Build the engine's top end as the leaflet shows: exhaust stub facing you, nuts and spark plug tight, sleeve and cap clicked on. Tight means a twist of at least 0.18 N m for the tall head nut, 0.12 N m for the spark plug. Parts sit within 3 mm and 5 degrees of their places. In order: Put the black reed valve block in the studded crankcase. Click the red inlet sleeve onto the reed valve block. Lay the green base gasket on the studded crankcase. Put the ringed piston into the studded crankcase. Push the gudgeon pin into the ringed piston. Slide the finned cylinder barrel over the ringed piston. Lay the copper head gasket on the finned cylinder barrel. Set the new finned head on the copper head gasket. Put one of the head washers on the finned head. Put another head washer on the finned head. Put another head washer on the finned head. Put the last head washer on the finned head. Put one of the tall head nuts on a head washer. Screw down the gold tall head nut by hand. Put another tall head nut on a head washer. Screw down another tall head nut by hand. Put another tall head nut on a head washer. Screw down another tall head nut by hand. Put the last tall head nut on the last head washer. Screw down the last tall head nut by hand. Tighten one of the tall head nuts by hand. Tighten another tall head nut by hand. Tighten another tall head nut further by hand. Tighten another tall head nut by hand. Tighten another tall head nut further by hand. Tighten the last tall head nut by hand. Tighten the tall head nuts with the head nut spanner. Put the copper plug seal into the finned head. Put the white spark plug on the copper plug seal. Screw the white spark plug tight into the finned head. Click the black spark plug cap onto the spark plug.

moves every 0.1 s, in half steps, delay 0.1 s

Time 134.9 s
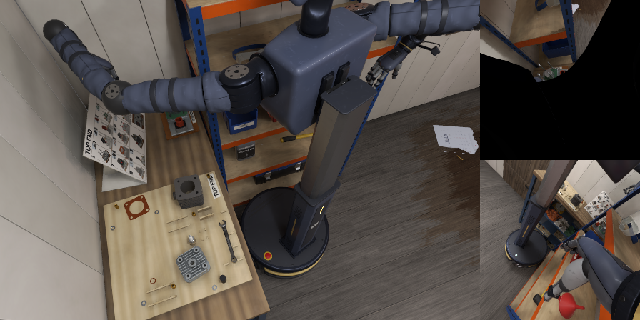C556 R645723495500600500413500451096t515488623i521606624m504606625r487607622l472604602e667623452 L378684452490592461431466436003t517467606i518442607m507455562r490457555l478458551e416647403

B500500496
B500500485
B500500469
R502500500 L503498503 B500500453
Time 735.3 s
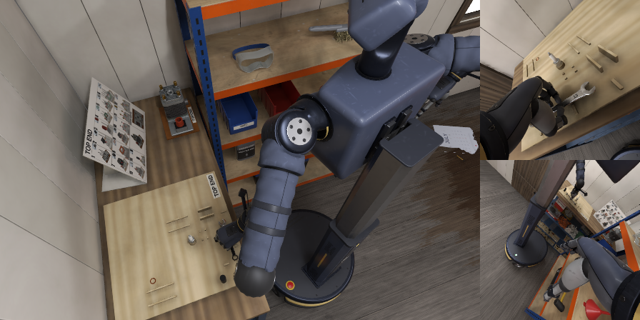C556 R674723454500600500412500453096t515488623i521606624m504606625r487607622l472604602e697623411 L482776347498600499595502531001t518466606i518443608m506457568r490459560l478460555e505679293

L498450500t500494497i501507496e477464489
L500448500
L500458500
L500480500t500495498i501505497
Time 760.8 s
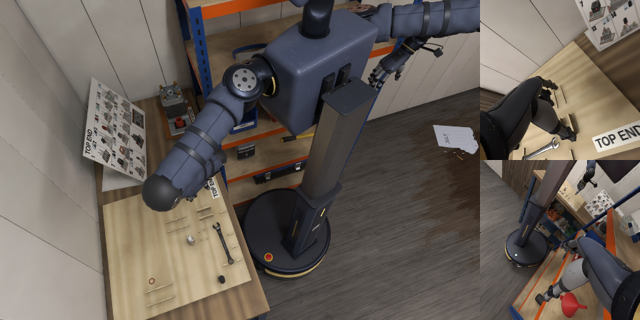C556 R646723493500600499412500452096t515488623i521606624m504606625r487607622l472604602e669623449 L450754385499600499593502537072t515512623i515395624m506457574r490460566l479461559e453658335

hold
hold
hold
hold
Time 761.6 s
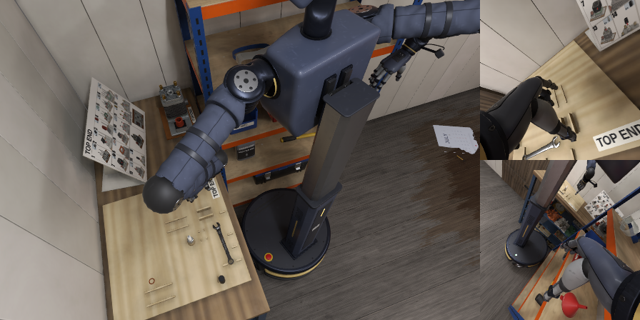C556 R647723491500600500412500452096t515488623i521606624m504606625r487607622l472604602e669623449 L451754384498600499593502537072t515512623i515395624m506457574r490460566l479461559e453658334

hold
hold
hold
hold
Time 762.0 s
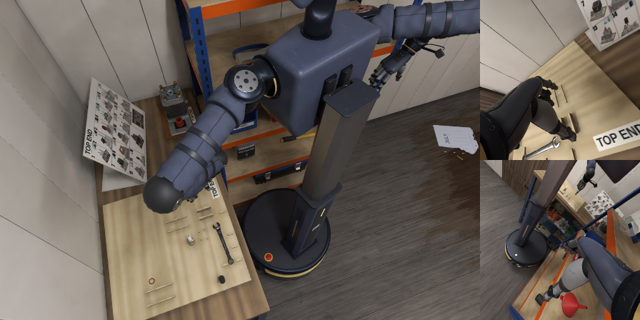C556 R647723492500600500412500452096t515488623i521606624m504606625r487607622l472604602e669623449 L450754384498600499593502537072t515512623i515395624m506457574r490460566l479461559e453658334

hold
hold
hold
hold
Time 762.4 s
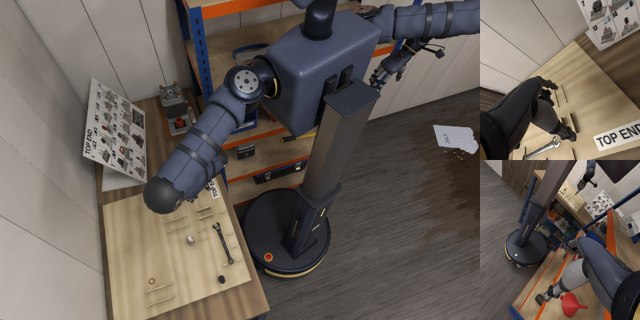C556 R647723491500600500412500452096t515488623i521606624m504606625r487607622l472604602e669623449 L451754384498600500593502537072t515512623i515395624m506457574r490460566l479461559e453658334

hold
hold
hold
hold
hold
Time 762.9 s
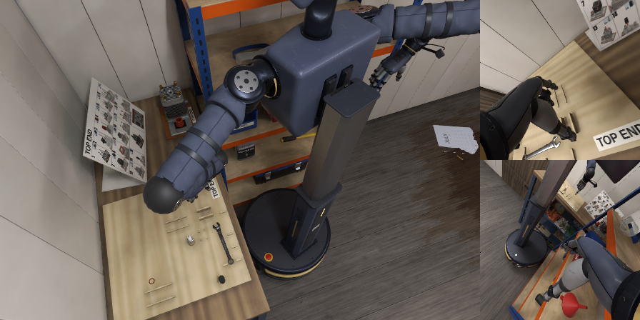C556 R647723491500600500412500452096t515488623i521606624m504606625r487607622l472604602e669623449 L451754384498600499593502537072t515512623i515395624m506457574r490460566l479461559e453658334

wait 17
L487490524t500490502i500511502
L472480548500498500500t500483502i500518502
L460482567500496500500t500485501i500516501e492538518
L452488579500496500500t500489500i500512500e495558524
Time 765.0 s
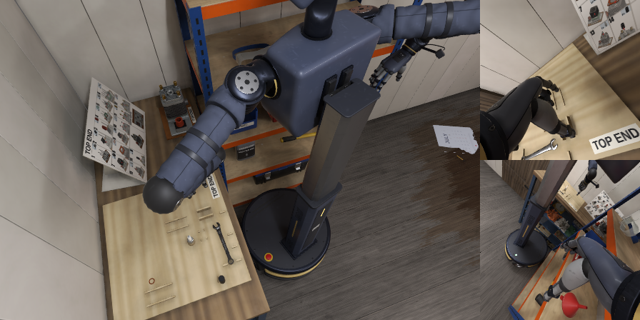C556 R647723491500600500412500452096t515488623i521606624m504606625r487607622l472604602e669623449 L448752389498600500593502538057t515503625i515406625m506457574r490460566l479461559e452660335

L448490584500496500500t500490500i500511500e499570529
L447490582500496498500t500487500i500512500e498572537
L449486582500496500500t500489500i500512500e496570544
L449482582500496500500t500491500i500505500e492566553
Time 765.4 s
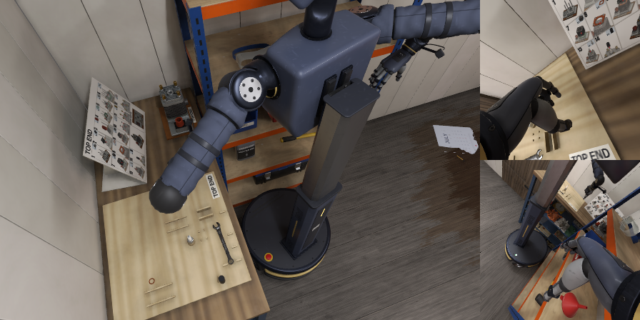C556 R647723491500600500412500452096t515488623i521606624m504606625r487607622l472604602e669623448 L437750406499600499591502541033t515488625i515422626m506457574r490460566l479461559e451674342

L449478583502496500500t500502500e489562560
L451474583t501486497i502517496m500500499r500500499l500500499e487556567
L455470580500498500500t500497500i500503500m499500500r500500501l500501500e481548570
L459468571500496500500t500494499i500504499m500500501r500500501
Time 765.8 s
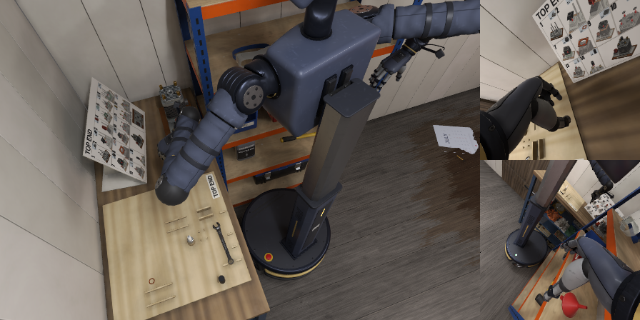C556 R647723491500600500412500452096t515488623i521606624m504606625r487607622l472604602e669623449 L426745424499600499590501543021t515480624i516432625m506457574r490460566l479461559e449688355

L475478545t500502501i499493502m500500501l500500501
Li499496501
hold
Lt500501500
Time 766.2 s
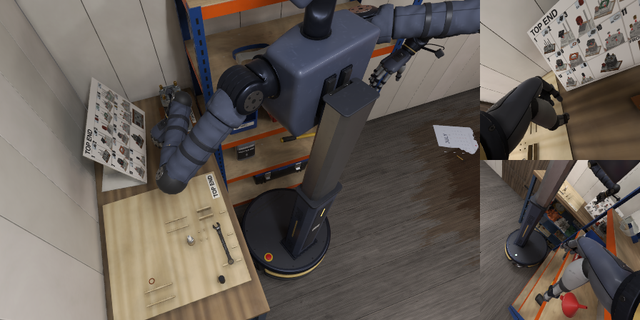C556 R647723492500600500412500452096t515488623i521606624m504606625r487607622l472604602e669623448 L420741434499600499589501545017t515476624i515431626m506457575r490460566l478461560e446693365

hold
hold
L485502526500496500500
L475506551500494500500
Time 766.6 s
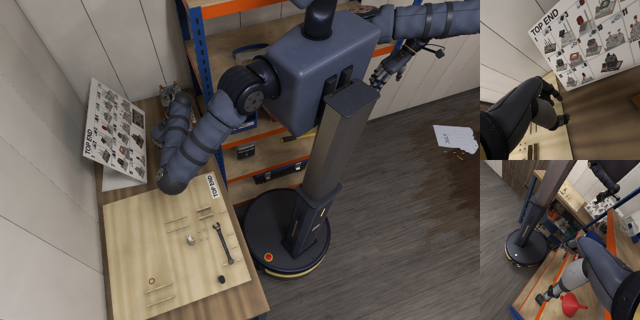C556 R647723491500600500412500452096t515488623i521606624m504606625r487607622l472604602e669623448 L420741433499600499589501545018t515477624i515430626m506457575r490460566l478461560e446693365

L467518571500490500500
L464528584500488500500
L468514594500490500500
L473492595502492500500e491512603
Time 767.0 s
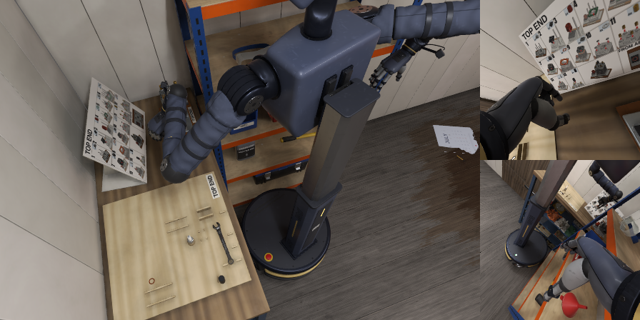C556 R647723491500600500412500452096t515488623i521606624m504606625r487607622l472604602e669623448 L413744448500600499586501551018t515477624i515430626m506457575r490460567l478461560e446701381

L482472582e487498587
L489460568500498502500e475480569
L493452567e440436559
L493442569502500500500e419402560
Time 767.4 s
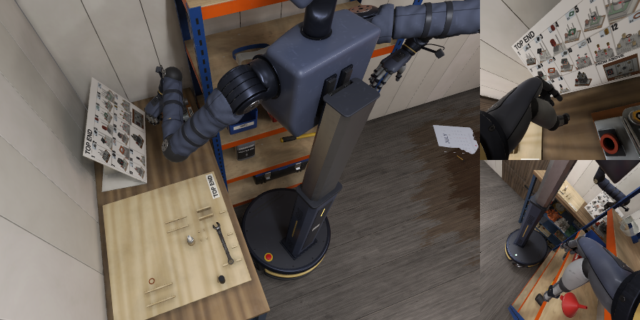C556 R647723491500600500412500452096t515488623i521606624m504606625r487607622l472604602e669623449 L409740466500600499584501554018t515477624i515430626m506457575r490460567l478461560e443701401

L491434570502502500500e430398563
L494430573500504498500e457414570
L498432579500506498500e476426573
L501438584501506498500e493442578
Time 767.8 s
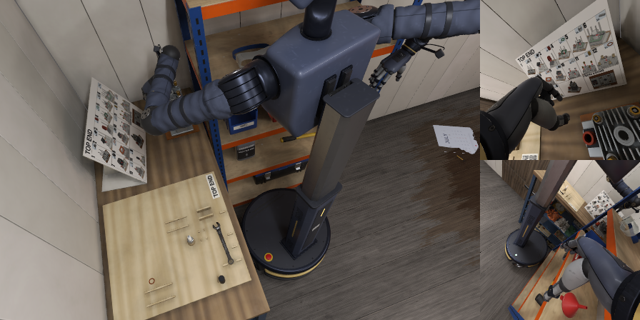C556 R647723491500600500412500452096t515488623i521606624m504606625r487607622l472604602e669623448 L407726481499600500585501553018t515477624i515430626m506457575r490460567l478461560e429681415

L500450588502508500500e508460580
L497470593500510500500
L494498588500508500500
L495532567502506500500
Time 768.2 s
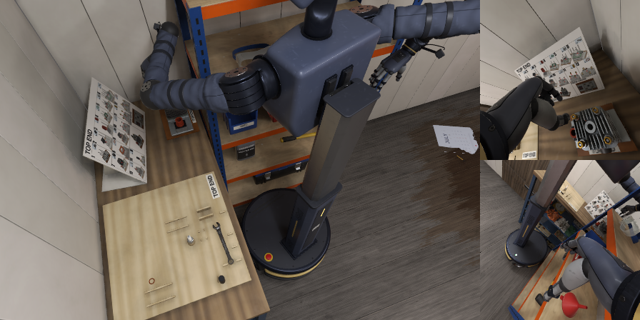C556 R647723491500600500412500452096t515488623i521606624m504606625r487607622l472604602e669623449 L407716498500600500587500549018t515477624i515430626m506457575r490460567l478461560e430671433

L496552544502506501500
L499556521
L499546506
L500524500
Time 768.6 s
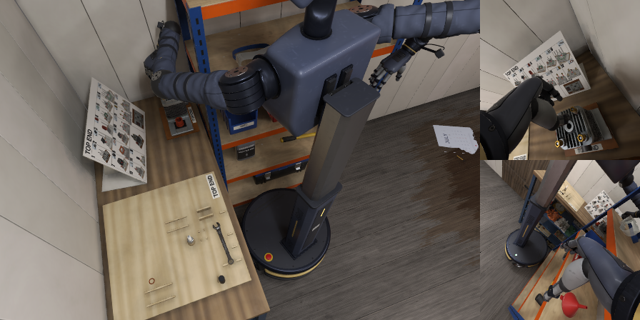C556 R647723492500600500412500452096t515488623i521606624m504606625r487607622l472604602e669623449 L405724512500600500589500545018t515477624i515430626m506457575r490460567l478461560e436673443

L500506500
hold
hold
hold
hold
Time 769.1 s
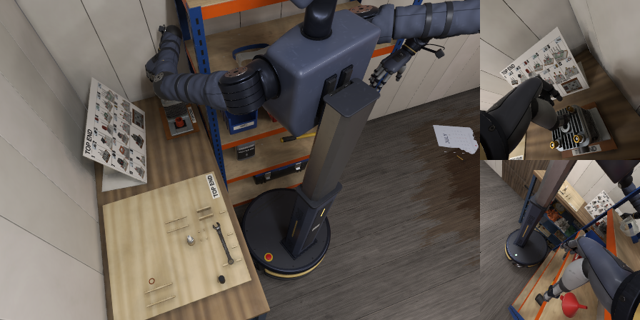C556 R647723491500600500412500452096t515488623i521606624m504606625r487607622l472604602e669623449 L405727512500600501589500545018t515477624i515430626m506457575r490460567l478461560e437674443

hold
L500502500500512500500
L500504500500524500500
L500506500500532500500
L498504499500534500500
L498504499500534500500e480496468
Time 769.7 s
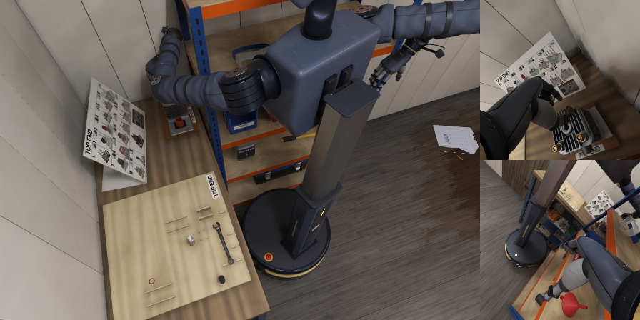C556 R647723491500600500412500452096t515488623i521606624m504606625r487607622l472604602e669623449 L405728512500600500594500534018t515477624i515430626m506457575r490460567l478461560e435675439

L498504500500534500500
L500504500500534500500
L500506500500534498500
L500506500500536498500
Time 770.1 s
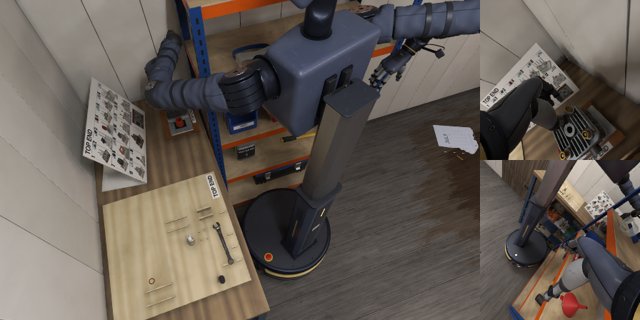C556 R647723491500600500412500452096t515488623i521606624m504606625r487607622l472604602e669623449 L405729512499600500600501505018t515477624i515430626m506457575r490460567l478461560e431674432

L500506500500536500500
L498506499500534500500
L498504500500534500500e485490473
L498504500500534500500
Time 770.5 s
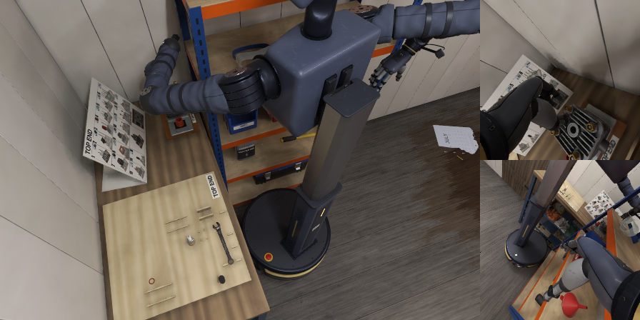C556 R647723491500600500412500452096t515488623i521606624m504606625r487607622l472604602e669623449 L405730512500600499598500479018t515477624i515430626m506457575r490460567l478461560e428674426

L498504500500534500500
L500506500502534500500
L500506498502534500500
L498508499500532500500
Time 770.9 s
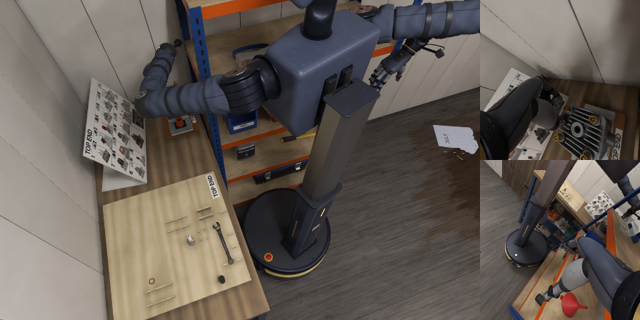C556 R647723491500600500412500452096t515488623i521606624m504606625r487607622l472604602e669623449 L405731512500600500589500454018t515477624i515430626m506457575r490460567l478461560e426672420

L498512500500528500500
L500520500500516500500
L502524500
L500516500
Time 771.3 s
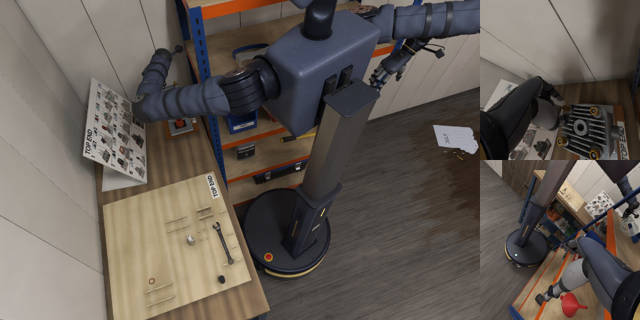C556 R647723491500600500412500452096t515488623i521606624m504606625r487607622l472604602e669623449 L404734512500600500578500438018t515477624i515430626m506457575r490460567l478461560e425672416

hold
hold
hold
hold
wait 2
